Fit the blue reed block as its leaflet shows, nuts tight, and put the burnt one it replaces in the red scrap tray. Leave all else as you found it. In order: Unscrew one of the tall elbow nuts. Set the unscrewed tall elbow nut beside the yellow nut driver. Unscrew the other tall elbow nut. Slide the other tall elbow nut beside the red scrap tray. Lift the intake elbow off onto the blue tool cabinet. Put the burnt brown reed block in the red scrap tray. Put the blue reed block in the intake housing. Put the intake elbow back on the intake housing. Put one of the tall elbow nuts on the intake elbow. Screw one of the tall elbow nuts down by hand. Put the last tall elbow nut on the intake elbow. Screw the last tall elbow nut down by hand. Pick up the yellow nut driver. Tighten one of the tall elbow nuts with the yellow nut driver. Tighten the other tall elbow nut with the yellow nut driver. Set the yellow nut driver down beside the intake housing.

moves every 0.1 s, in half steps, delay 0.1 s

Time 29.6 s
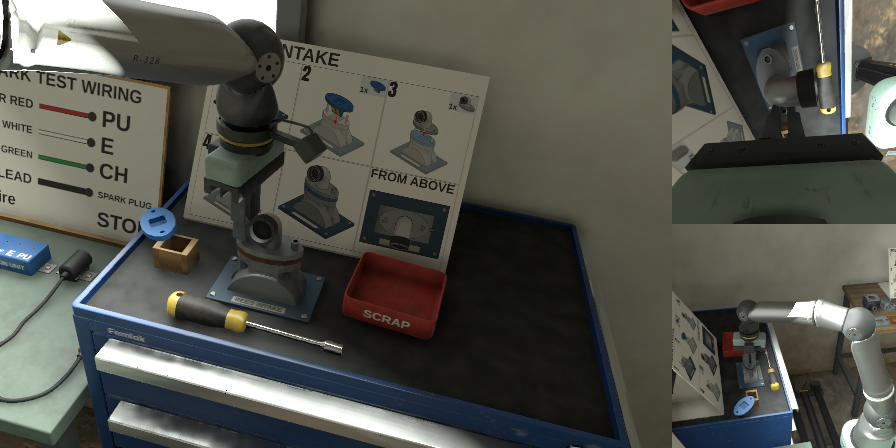C534 R482609397500600500470500405009e417536336

R502500502500392500500
R502500502500392500500
R500500502500392500500
R500500502500390500500
R500500502500390500500
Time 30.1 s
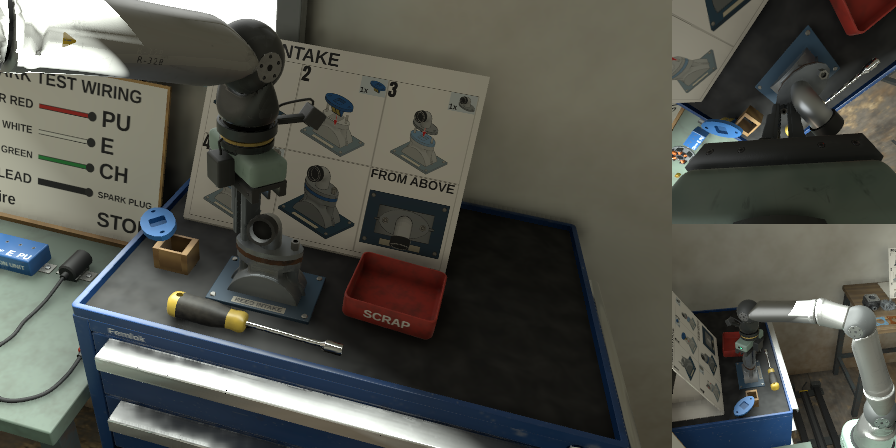C534 R482609397500600500567500426009e418536334

R500500502500392500500
R500500502500392500500
R500500502502392500500
R500500502502392500500
R500500502500390500500
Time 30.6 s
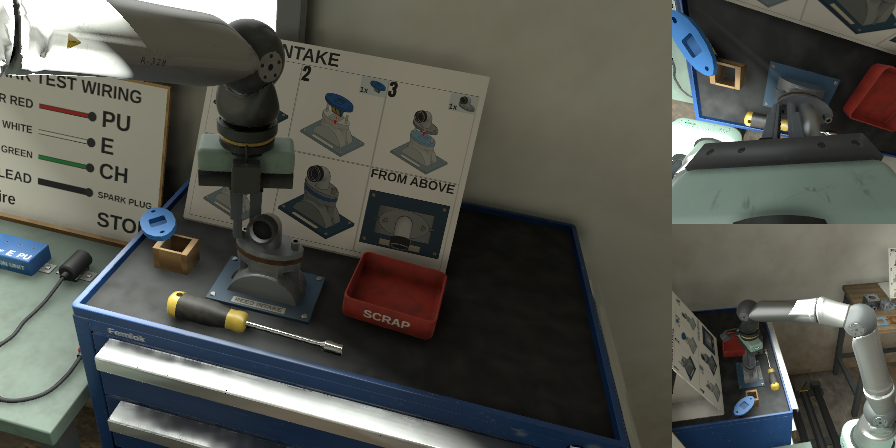C534 R482609397500600500598500521009e420536333

R500500502500390500500
R500500502500392500500
R498500502500392500500
R498500502500392500500
R498500502500398500510
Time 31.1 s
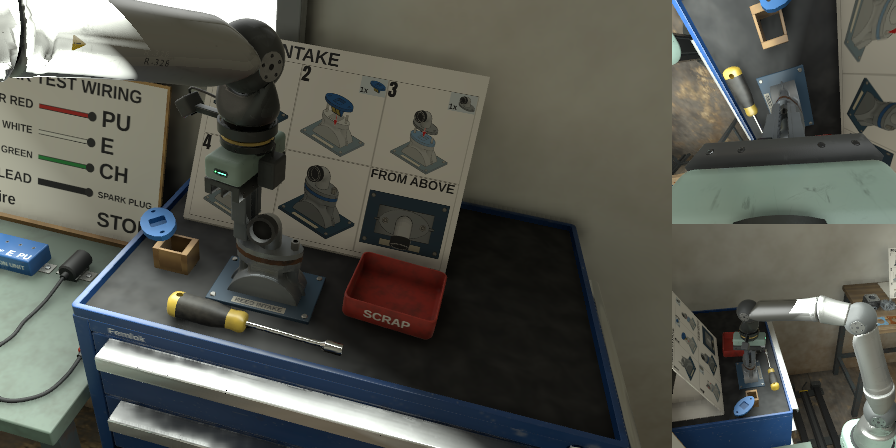C534 R482609397500600500530500595009e421536331

R498500502500438500508
R500500500500488500500
R500494498500544500500
R500488500500588500500
R496486500500606500500
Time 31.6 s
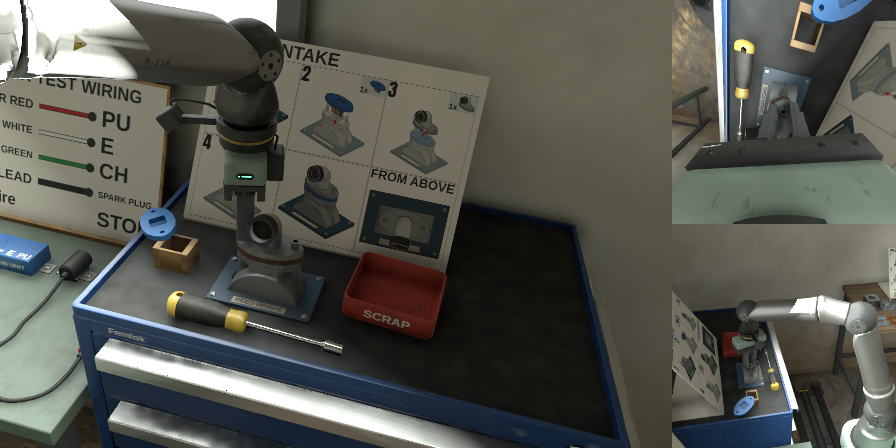C534 R482609397500600500497500600017e422536331

R494490500500608500500
R496494500500608500500
R500500502500608500500
R500502502500610500500
R500500500500610500500
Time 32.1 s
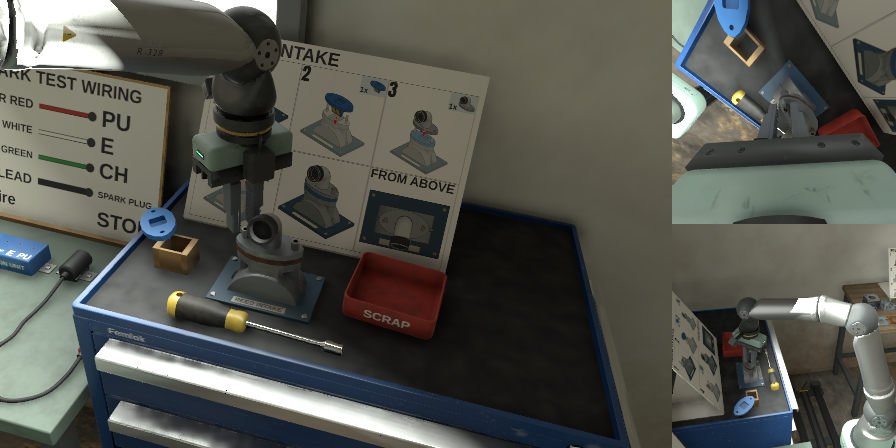C534 R481606398500600500590500544017e419535332

R500500498500608500500
R500500500500608500500
R500500500500608500500
R500500500500608500500
R500500500500608500500
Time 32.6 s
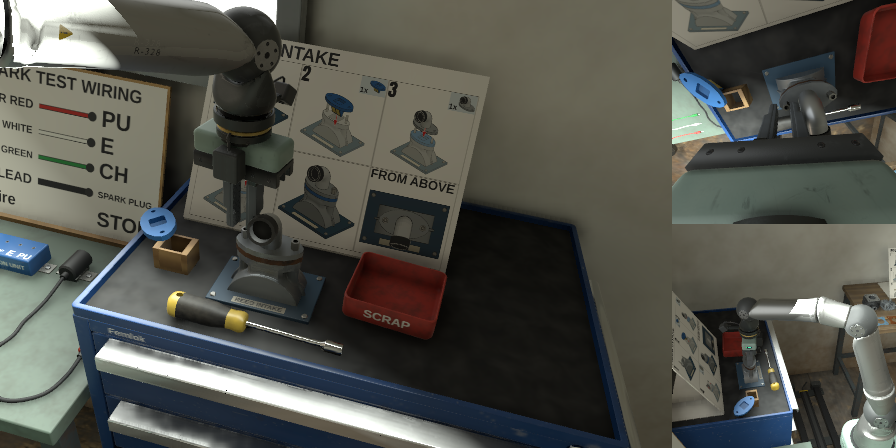C534 R481606398500600500589500454017e418536333

R500502500500610500500
R504504500500610500500
R504508500500608500500
R504512500500608500500
R502512498500608500500
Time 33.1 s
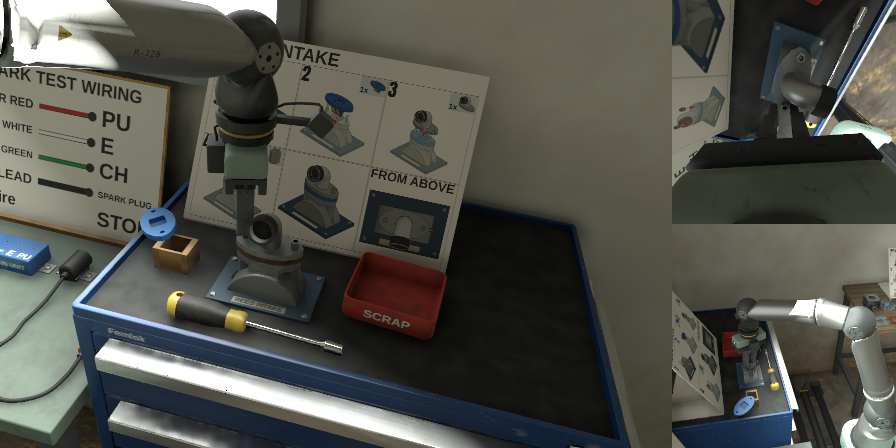C534 R481607398500600499504499400017e417536336

R502508500500608500500
R500504500500602498483
R500500500500562498500
R500498500502520500500
hold
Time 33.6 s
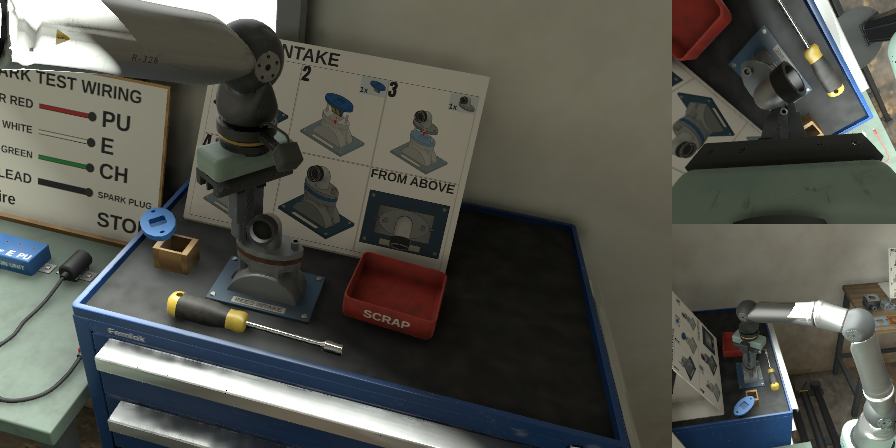C534 R482609397500600500424500435010e416536337

R500498500500500500500
hold
hold
hold
hold
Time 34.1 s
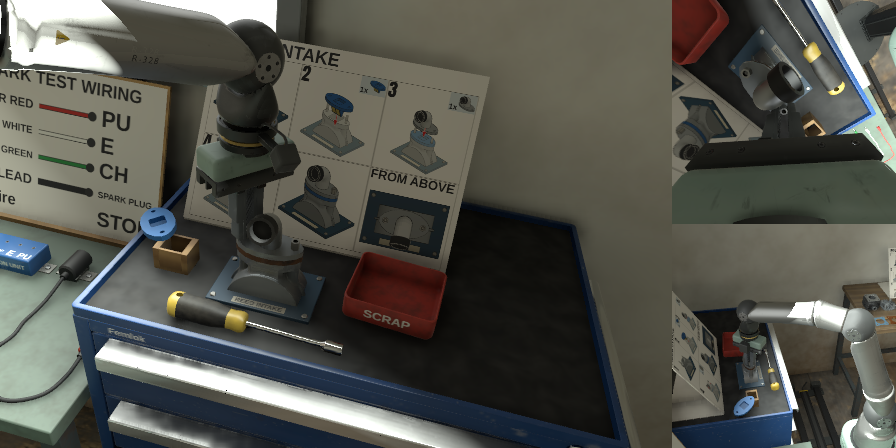C534 R482609397500600500424500435010e416536337

hold
hold
R500498500500454500500
R500498500500406500500
R500498500500392500500
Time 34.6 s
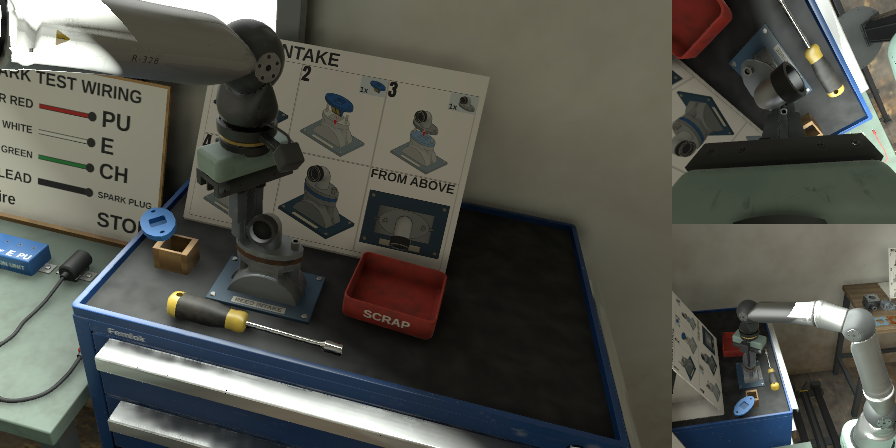C534 R482609397500600500434500425009e416536337

R500498500500392500500
R500498500500392500500
R500498502500392500500
R500498502500392500500
R500496502500390500500
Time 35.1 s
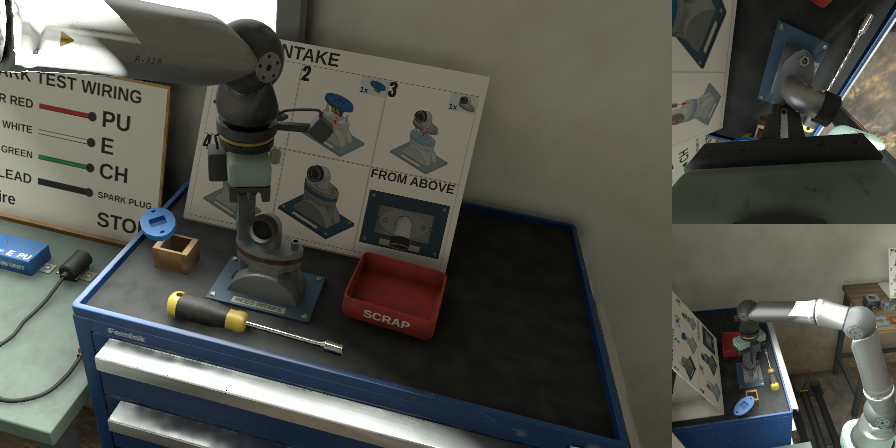C534 R482609397500600500531500405009e418536335

R500498502500390500500
R500498502500392500500
R500498502500392500500
R500498502500392500500
R500498502500390500500
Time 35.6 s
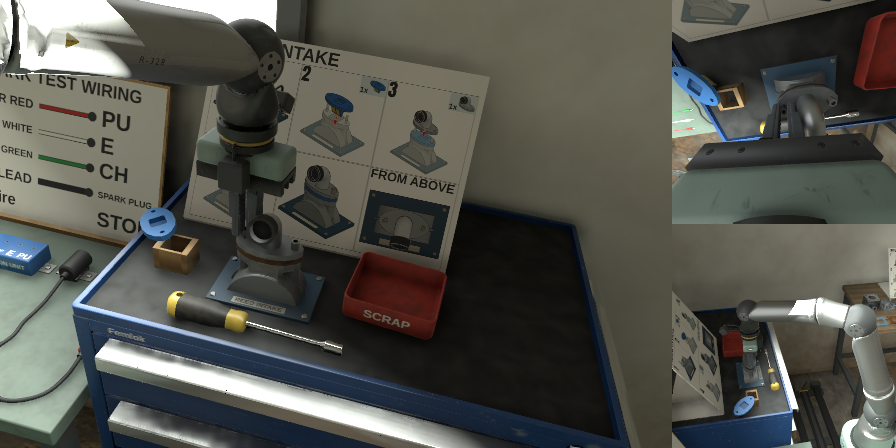C534 R482609397500600499598500480009e419536334

R500498502502390500500
R500498502502392500500
R500498502500392500500
R500498502500390500500
R498498502500392500500
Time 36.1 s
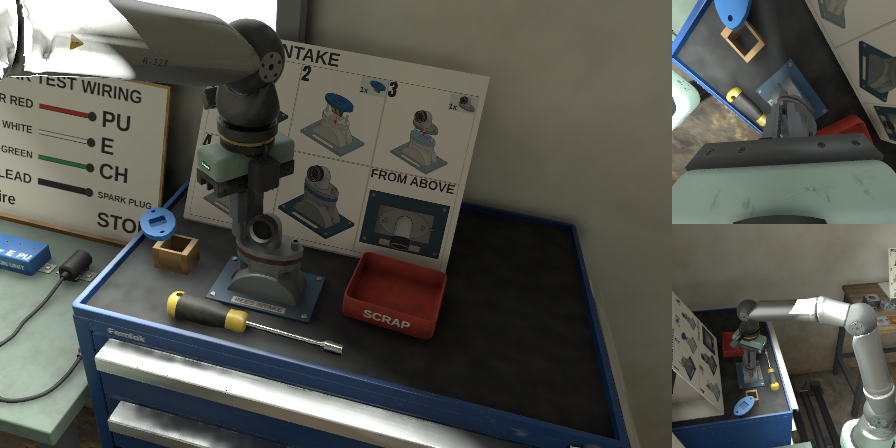C534 R482609397500600500566500575009e421536332

R498498502500392500500
R498498502500398500510
R498498502500438500508
R500498500500480500500
hold
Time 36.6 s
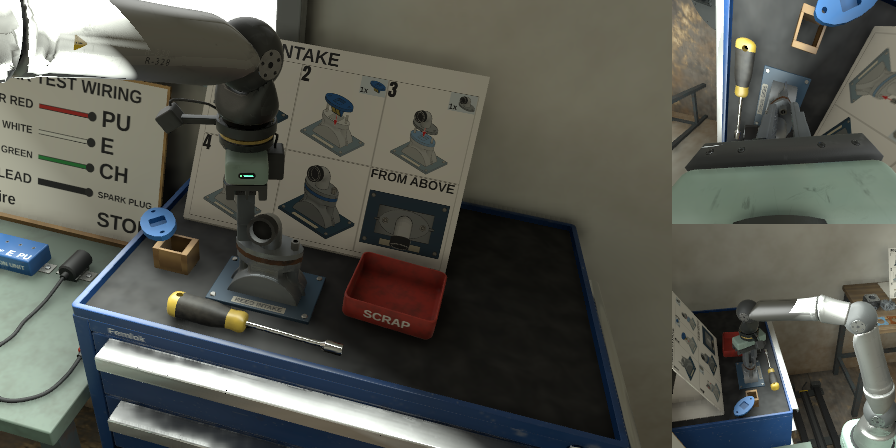C534 R482609398500600500483500599017e422536331

R500500498500508502500
R498494500500548500500
R498488500500588500500
R496486500500604500500
R496490500500608500500
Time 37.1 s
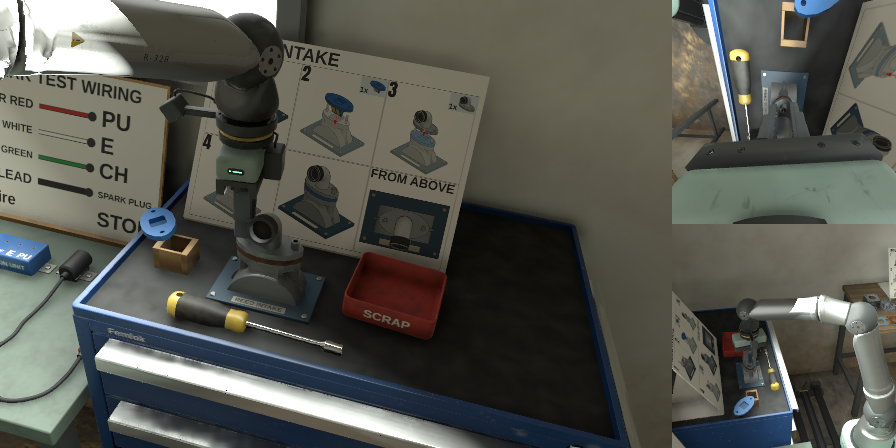C534 R481607397500600500527500596017e421535331

R496496502500610500500
R498500502500610500500
R500500500500608500500
R500500500500608500500
R502500500500610500500
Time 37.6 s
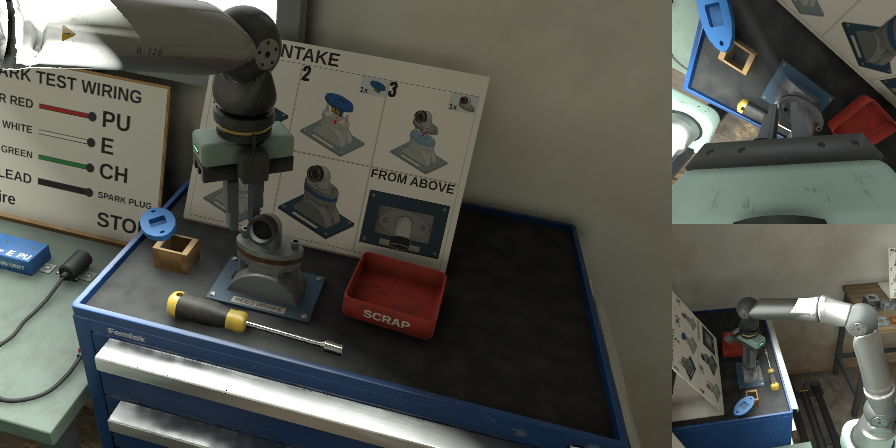C534 R481606398500600500594500535017e419535332

R500500500500608500500
R500500500500608500500
R500500500500608500500
R500500500500608500500
R500500500500610500500
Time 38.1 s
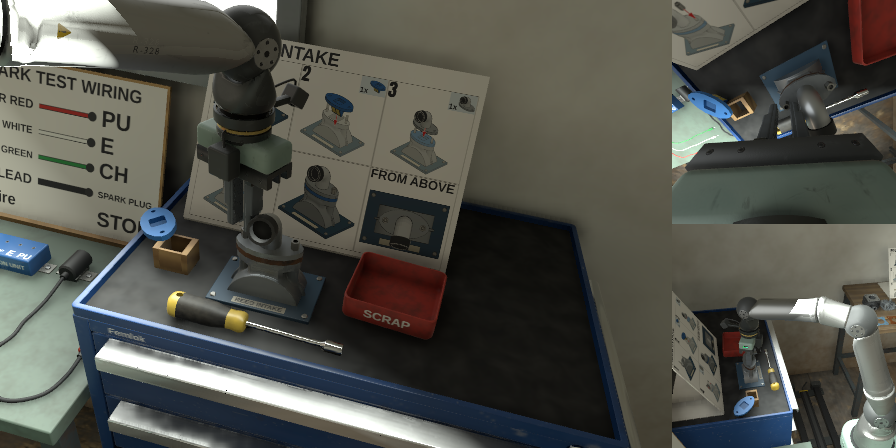C534 R481606398500600500577500436017e418535334

R502504500500610500500
R504510500500608500500
R504512498500608500500
R504512498502608500500
R502508500502608500500
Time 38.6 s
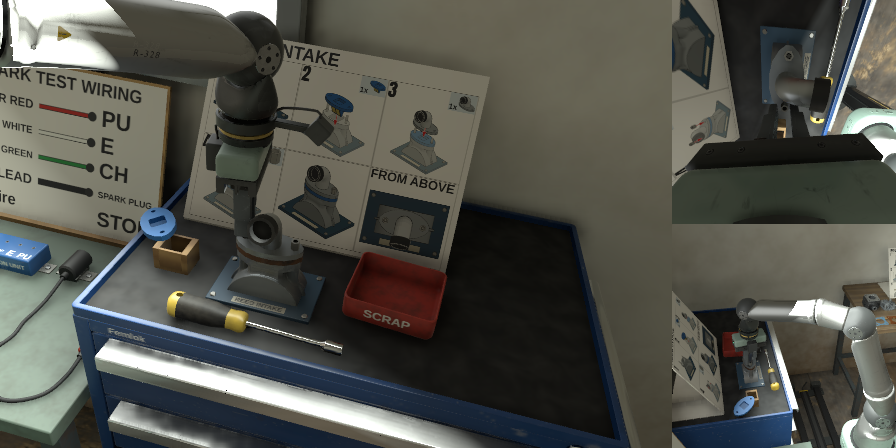C534 R482608397500600499483499401017e417536336

R500502500500602500483
R500500500500562500500
R500500500500520500500
hold
R500500500500492500500
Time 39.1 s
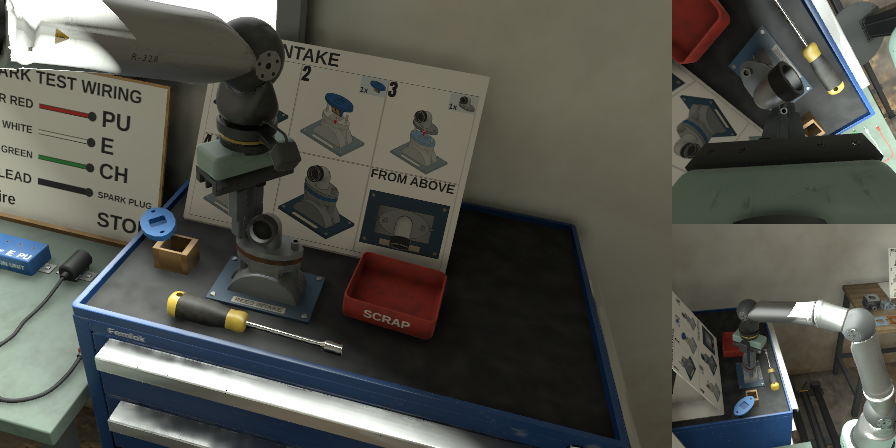C534 R482609397500600500424500435009e416536337

R500500500500454500500
R500500500500412500500
R500500500500394500500
R500500500500392500500
R500500500500392500500
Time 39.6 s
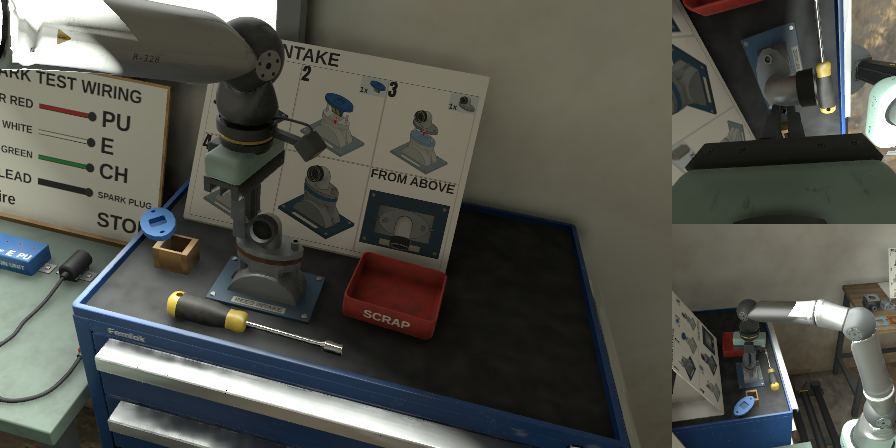C534 R482609397500600500480500402009e417536336

R500500502500390500500
R500500502500390500500
R500500502500392500500
R500500502500392500500
R500500502500392500500
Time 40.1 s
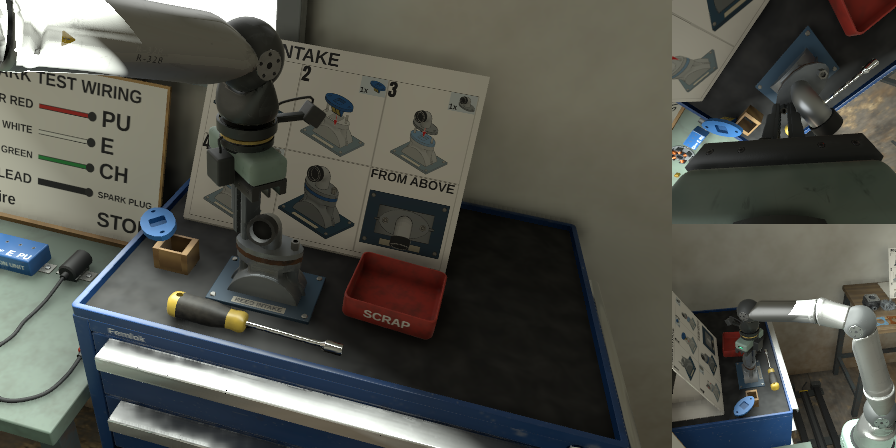C534 R482609397500600500575500434009e419536334

R500500502500392500500
R500500502500390500500
R500500502500390500500
R500500502500392500500
R500500502500392500500
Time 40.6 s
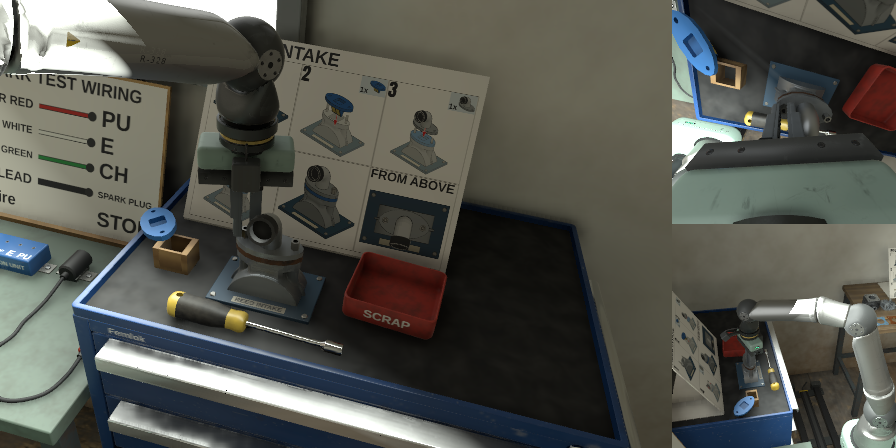C534 R482608397500600500595500532009e420536332

R500500502500392500500
R500500502500392500500
R498500502500390500500
R498500502500390502500
R498500502500398502500
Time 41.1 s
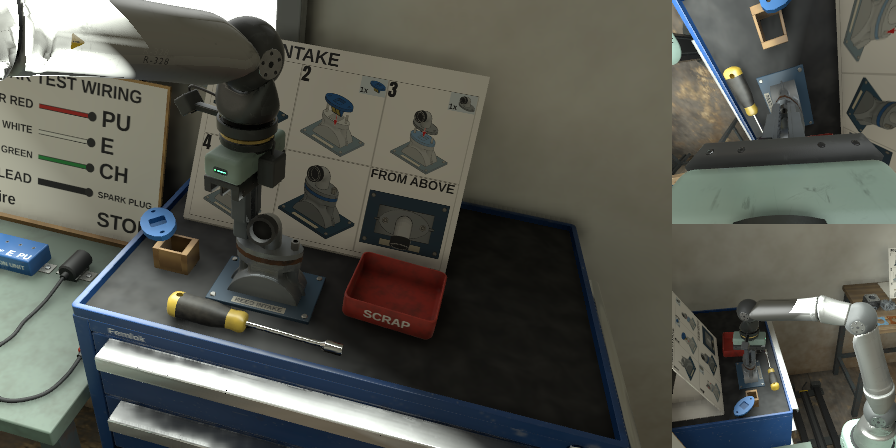C534 R482608397500600500520500598009e422536331

R498500502500438500500
R498500500500480500500
hold
hold
R498500500500500500510
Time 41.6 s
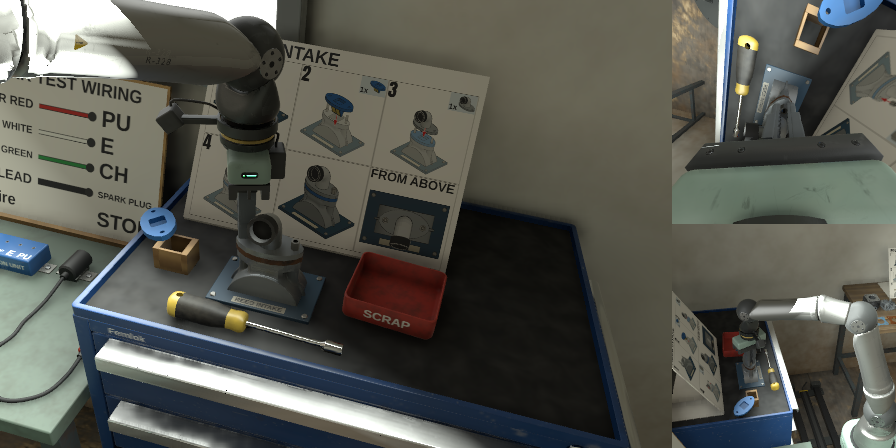C534 R482608397500600500482500598009e422536331

R498500500500500500508
hold
hold
R500500500500508500500
R500494500500548500500
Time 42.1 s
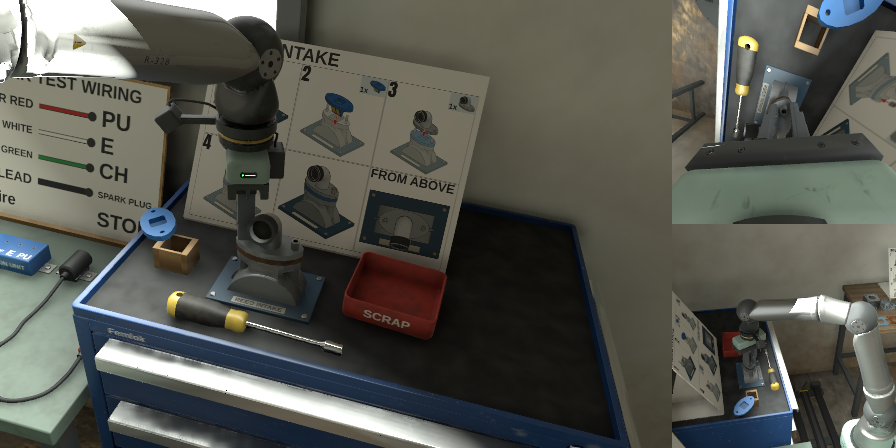C534 R482608397500600500482500598017e422536331

R500488502500588500500
R498486502500604500500
R496490500500608500500
R496496500500610500500
R498500500500610500500
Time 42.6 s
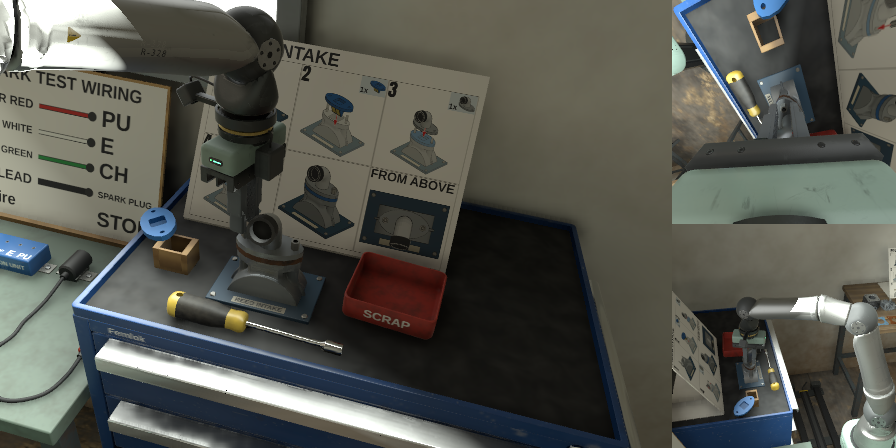C534 R481606398500600500555500583017e420535331

R500500500500608500500
R500500500500608500500
R500500500500608500500
R500500500500608500500
R500500500500608500500
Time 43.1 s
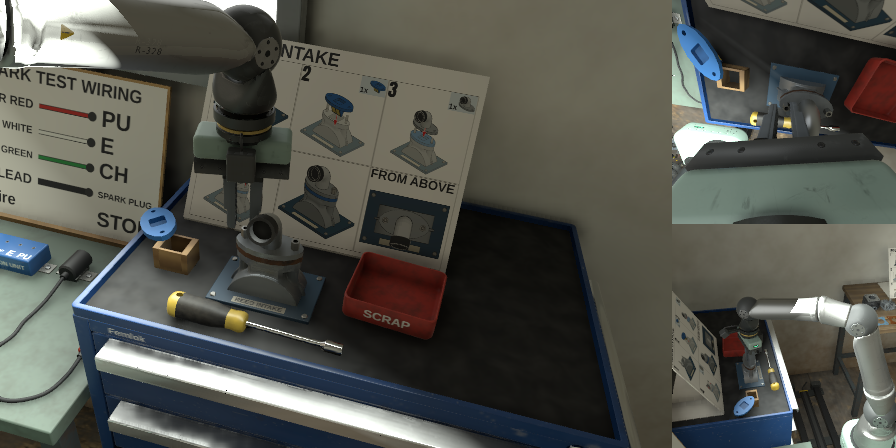C534 R481606398500600500599500483017e419535333

R500500500500610500500
R500500500500608500500
R500500500500608500500
R502504500500610500500
R504508500500608500500
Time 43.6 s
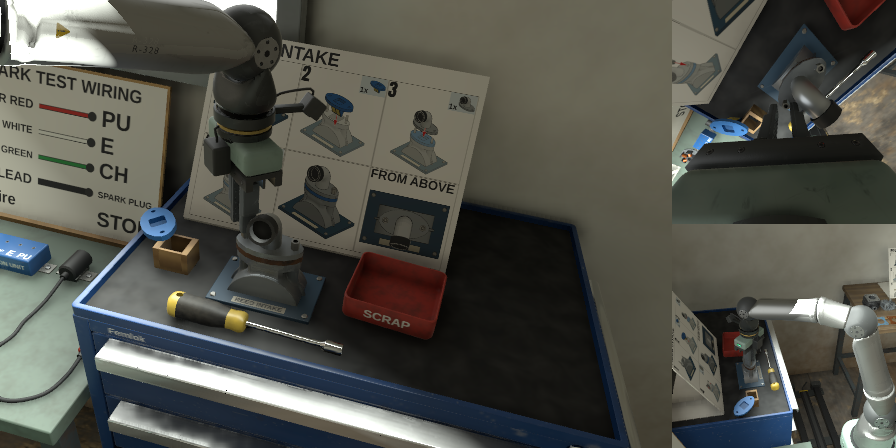C534 R481606398500600500544500410017e417536334

R504512498500608500500
R502514498500608500500
R502508500500608500500
R502502500500602500483
R500500500500564500500
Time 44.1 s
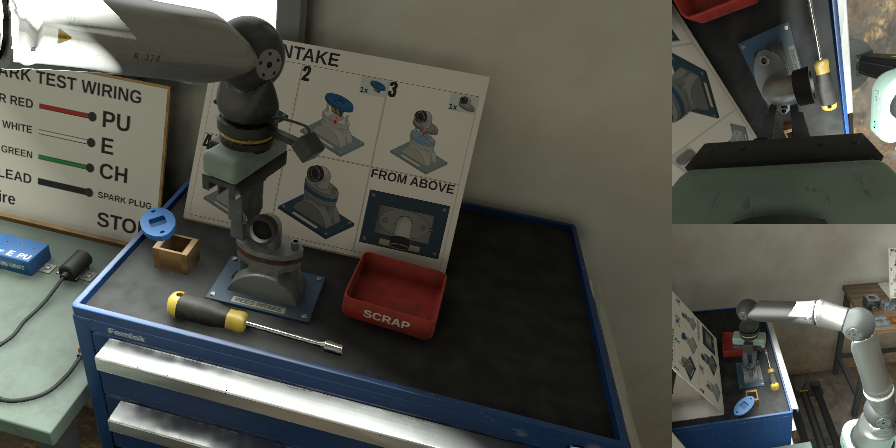C534 R482608397500600500445499417017e416536337

hold
hold
R500500502500492500500
R500500502500456500500
R500500502500418500500
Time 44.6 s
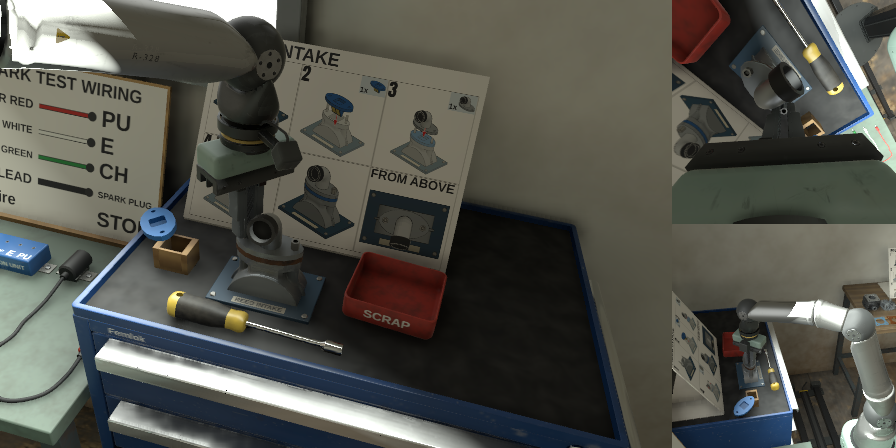C534 R482608397500600500425500434009e416536337

R500500502500402500500
R500500502500398500500
R500500502500396500500
R500500502500396500500
R500500502500396500500
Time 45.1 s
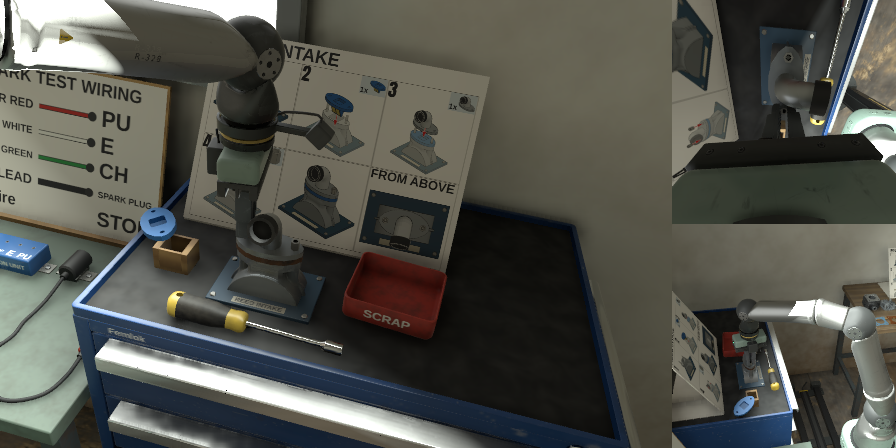C534 R482608397500600500504500400009e417536335

R500500502500398500500
R500500502500398500500
R500500502500396500500
R500500502500396500500
R500502502500398500500
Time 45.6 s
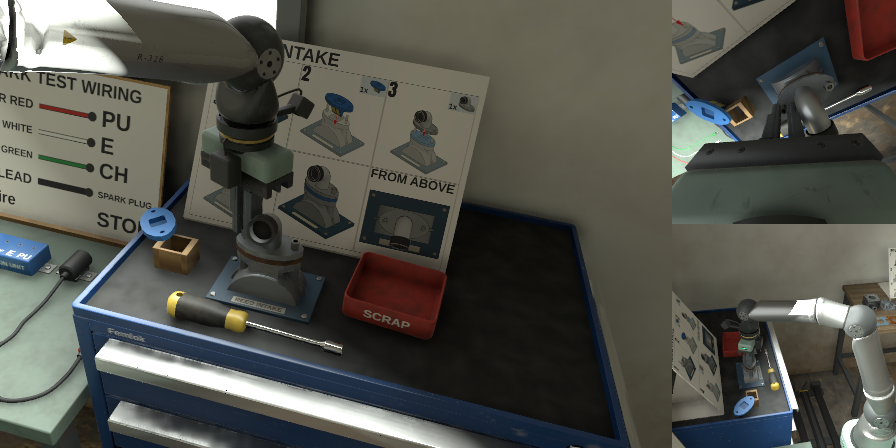C534 R482608397500600500585499448009e419536334

R500500502500398500500
R500500502500396500500
R500500502500396500500
R500500502500398500500
R500500502500398500500
